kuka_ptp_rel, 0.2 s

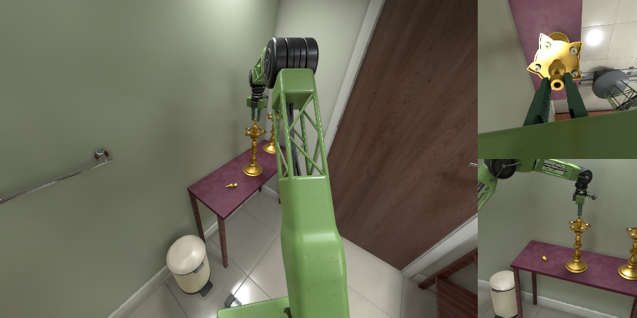R joints 4 40 70 0 70 37, 983 -68 1093, 0 0 -100, -66 -75 0, 25. Torso joints 566. Base. Head -9 35. Camera 27 182 1504, 81 -12 -58, -15 -99 0

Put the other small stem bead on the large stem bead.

PTP_REL {A1 0.00, A2 0.20, A3 0.65, A4 0.00, A5 -0.86, A6 0.00}
GRIP(0.0)
